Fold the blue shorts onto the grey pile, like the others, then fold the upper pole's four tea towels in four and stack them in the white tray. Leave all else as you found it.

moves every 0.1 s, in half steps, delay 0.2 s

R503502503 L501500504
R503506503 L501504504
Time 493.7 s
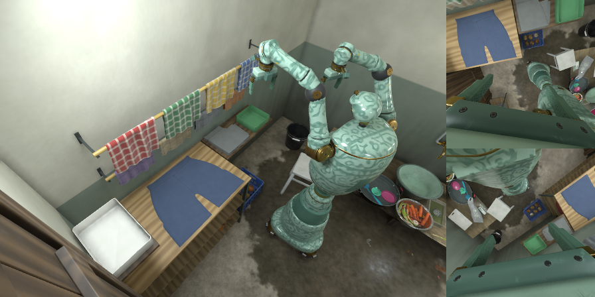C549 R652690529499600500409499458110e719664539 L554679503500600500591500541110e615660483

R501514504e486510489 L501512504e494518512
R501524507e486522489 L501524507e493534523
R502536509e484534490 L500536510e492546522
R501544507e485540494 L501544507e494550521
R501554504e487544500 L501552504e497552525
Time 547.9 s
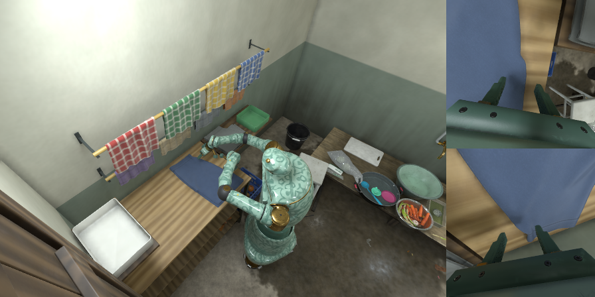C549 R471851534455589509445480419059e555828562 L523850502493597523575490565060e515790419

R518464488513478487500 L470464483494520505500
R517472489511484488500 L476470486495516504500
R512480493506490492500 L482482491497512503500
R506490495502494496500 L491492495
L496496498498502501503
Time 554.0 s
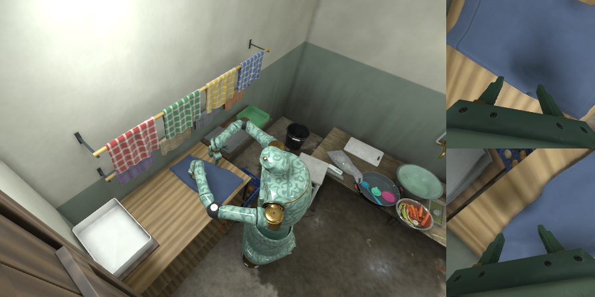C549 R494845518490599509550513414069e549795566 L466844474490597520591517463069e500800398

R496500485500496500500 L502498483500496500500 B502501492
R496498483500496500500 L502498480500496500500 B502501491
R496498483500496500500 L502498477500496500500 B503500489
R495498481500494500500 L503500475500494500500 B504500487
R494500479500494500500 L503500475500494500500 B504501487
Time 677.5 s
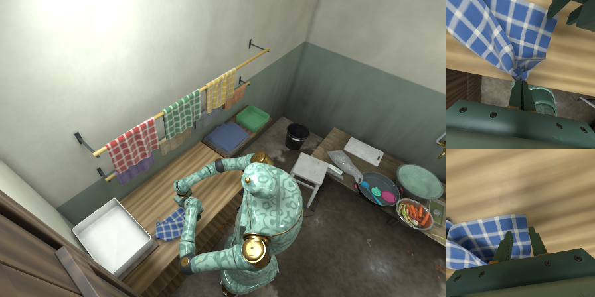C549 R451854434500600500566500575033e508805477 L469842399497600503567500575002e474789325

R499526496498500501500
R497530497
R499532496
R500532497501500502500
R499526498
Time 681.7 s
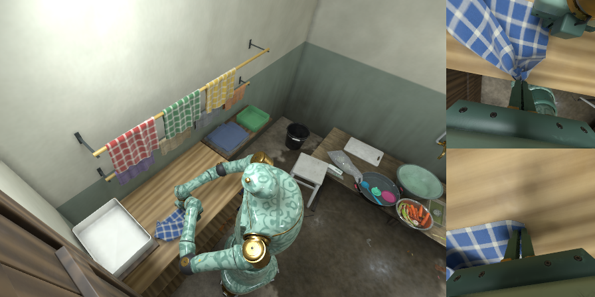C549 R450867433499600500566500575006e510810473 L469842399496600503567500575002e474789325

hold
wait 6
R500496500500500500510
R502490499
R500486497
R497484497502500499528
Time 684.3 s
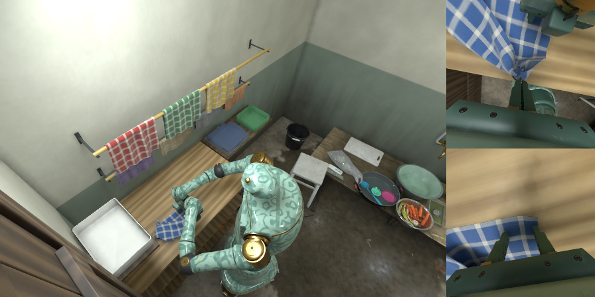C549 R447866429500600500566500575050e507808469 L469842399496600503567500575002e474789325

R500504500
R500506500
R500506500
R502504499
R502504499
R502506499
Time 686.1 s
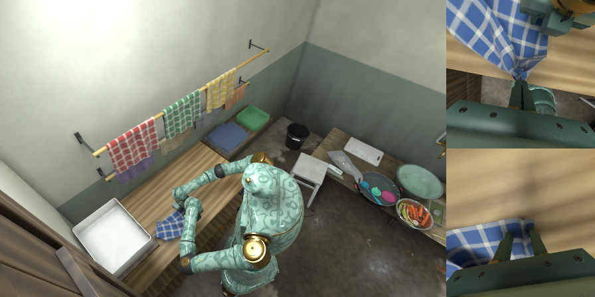C549 R447867429500600501566499575034e507809468 L469842399496600503567500575002e474789325

hold
hold
R500506500
R500506500498500501492
hold
R503506500500500500500
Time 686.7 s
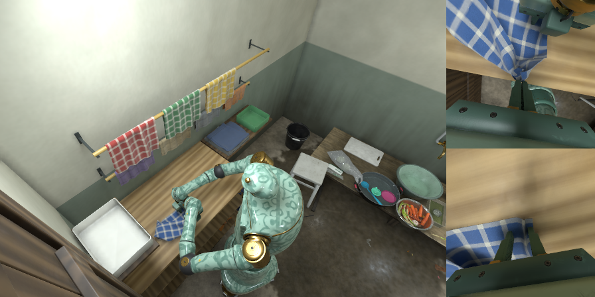C549 R447867429501600500566499575023e507809468 L469842399496600503567500575002e474789325

hold
R503504500500500500495
hold
R500506500500500500493
hold
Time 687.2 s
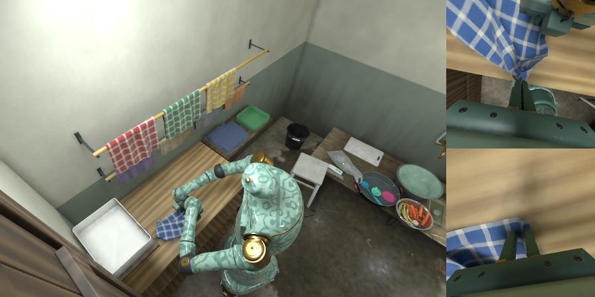C549 R447867429500600500566500575017e507809469 L469842399496600503567500575002e474789325

R502504499499500498495
hold
R500504500498500501495
hold
R502506499500500500500
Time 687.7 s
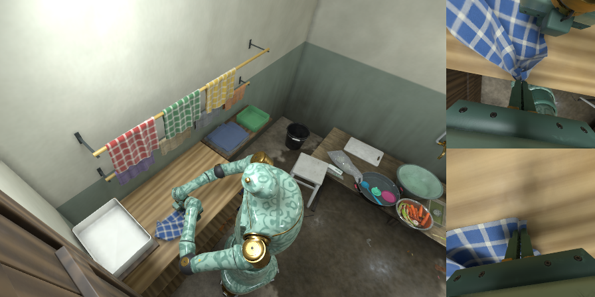C549 R447867429500600500566500575002e507809469 L469842399496600503567500575002e474789325

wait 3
R500504500
hold
hold
R502502499 L500496500
R502492499e501486502 L500486500e493466498
R500474500e502466499 L500470500501498502500e492430499
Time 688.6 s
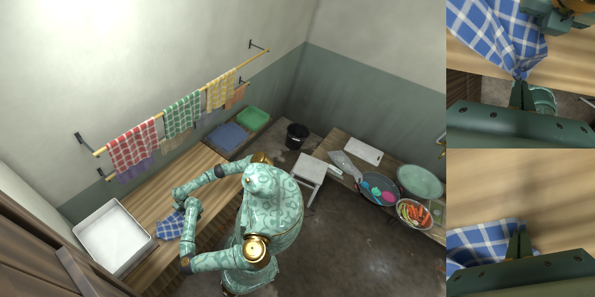C549 R447867429500600500566500575002e507809468 L469842399496600503567500575002e474789325

R500454500e502450499 L500454500e493410501
R503446500e503448500 L502446499e494410502
R503452500e503452497 L502452499e500424503
R500458500e503454495 L500460500e503434503
R500462500e503454495 L500462500e504436505
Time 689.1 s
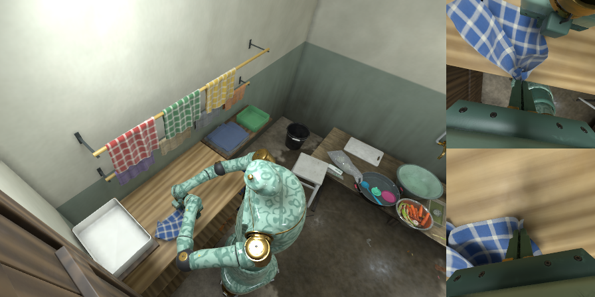C549 R447857429500600500566500575002e507797468 L469831399495600504566500575002e472768325

R500470500e504458492 L502468499e504442505
R502484499e505470491 L502484499e504458505
hold
hold
hold
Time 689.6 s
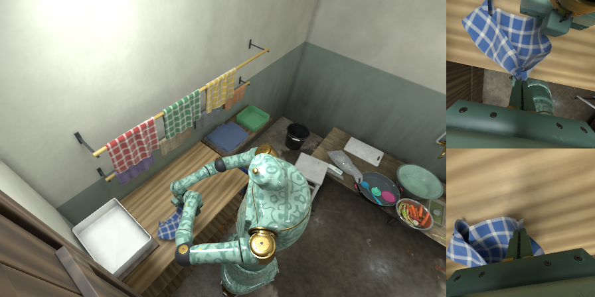C549 R447850429500600500566500575002e508788466 L469824399496600504566500575002e473755326

L500496500
hold
R498488501
R490472503 L502496499
R483454504 L504492499
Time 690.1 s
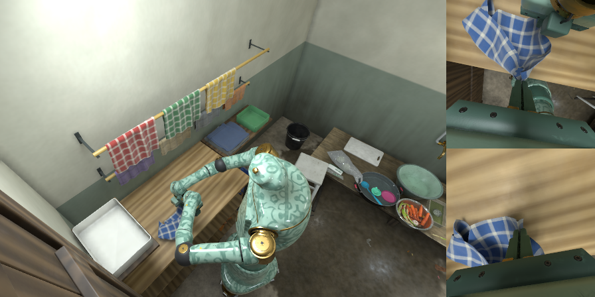C549 R447850429500600500566500575002e508788467 L469824399496600504566500575002e473755326

R478436505501500502500 L504486499
R477426506 L506480501
R478424508503500500500 L507474499
R482424510503500500500 L508470501
R485426510501500502500 L508468501
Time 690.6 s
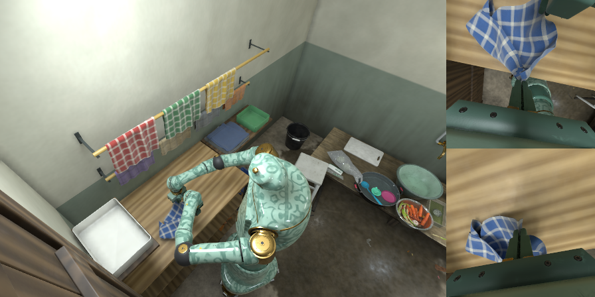C549 R442835430499600500566500575002e503781468 L470821399496600504566500575002e472752326

R486426511501500502500 L513464503
R489424509 L513460503
R492424506501500502500 L511458501498500501500
R495426507 L511456501
R499426508503500500500 L512448506501500502500
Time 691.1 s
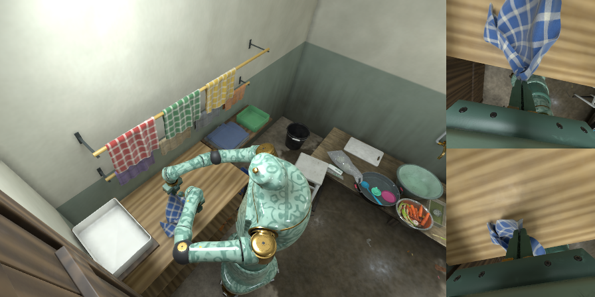C549 R438815433498600502566500575002e499770471 L472811399496600504566500575002e471745326

R503426510 L515440506
R506424513 L518432506
R511424517500500500500 L519424508
R514426520 L519418510500498500500
R515426521 L520414509
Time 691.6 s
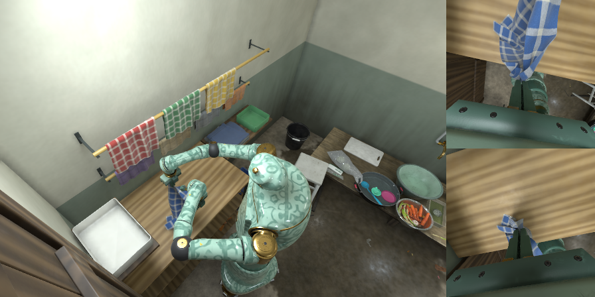C549 R438794436497600503566500575002e496758476 L476795401494600505566500575002e471732327

R515426521502500499500 L522416511500500500500e510446510
R515426521503500500500 L521420514e513446513
R514426520e507432525 L521424514501500502500e514446514
R516426520e513424525 L521426516
R519428523500500500500e515428524 L524428519
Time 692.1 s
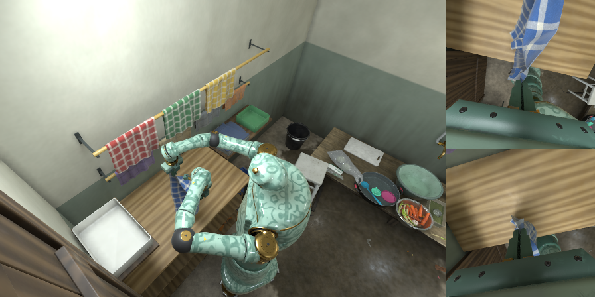C549 R442775441496600504566500575002e497741483 L481773404494600505566500575002e475716330

R520428525501500502500e519434523 L524430519
R519438523e521440519 L522438518501500502500e512472511
R514452517e517450512 L517452515e517464515
R508474509 L510474510
R504486505
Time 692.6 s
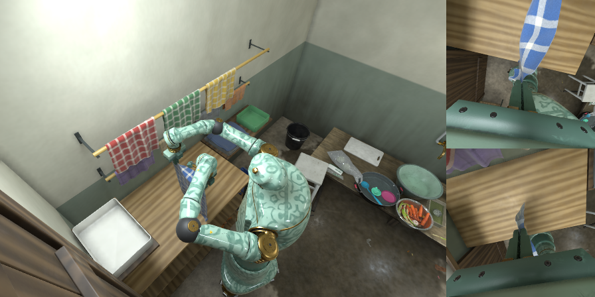C549 R447756448495600504566500575002e501725489 L488754409492600506566500575002e480705335

L500498500
hold
hold
hold
hold
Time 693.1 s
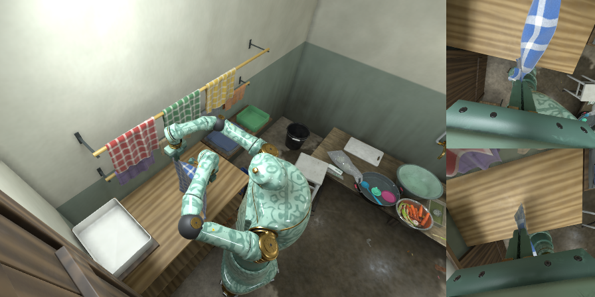C549 R447754448495600504566500575002e502723489 L488753409492600506566500575002e481703335

hold
hold
hold
hold
hold
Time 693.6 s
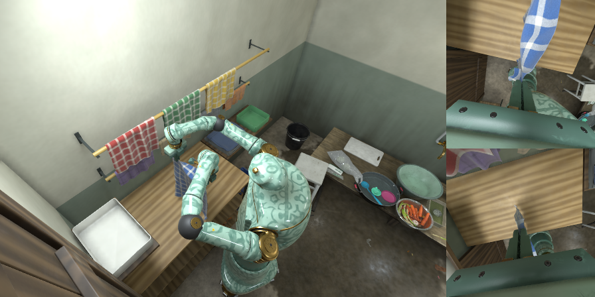C549 R447754448495600504566500575002e502723489 L488753409492600506566500575002e480703335

hold
hold
hold
hold
hold
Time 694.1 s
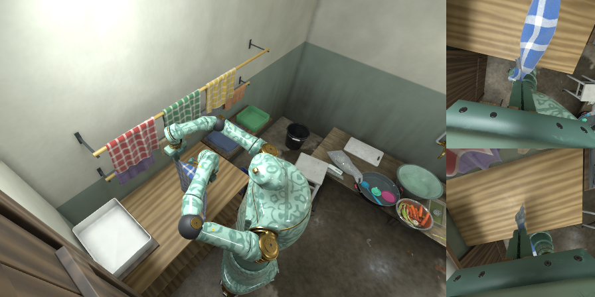C549 R447754448495600504566500575002e502723489 L488753409492600506566500575002e480703335

hold
hold
hold
hold
hold
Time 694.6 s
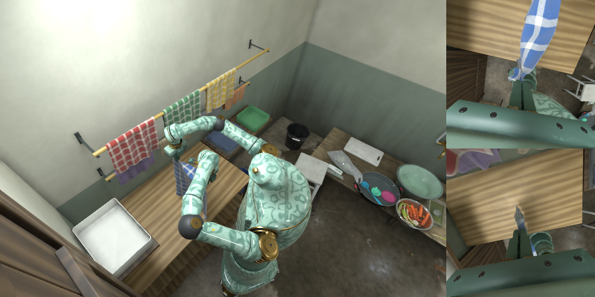C549 R447754448495600504566500575002e502723489 L488753409492600506566500575002e480703335

hold
hold
hold
hold
hold
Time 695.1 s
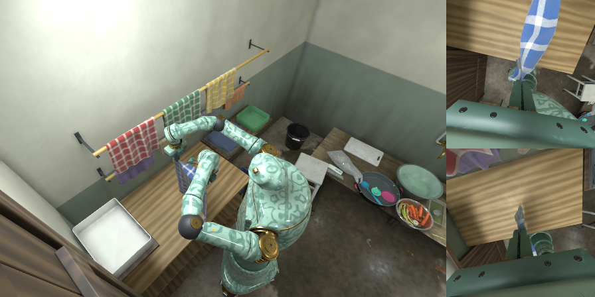C549 R447754448495600504566500575002e502723489 L488753409492600506566500575002e480703335

hold
hold
hold
hold
hold
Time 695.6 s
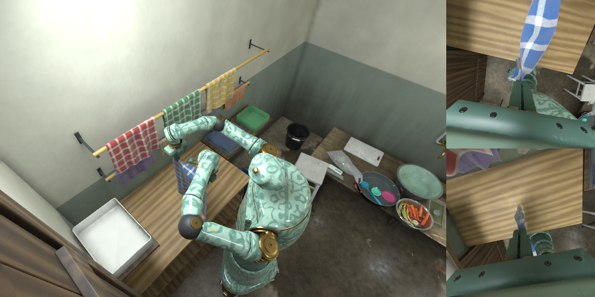C549 R447754448495600504566500575002e502723489 L488753409492600506566500575002e480703335

hold
hold
hold
hold
hold
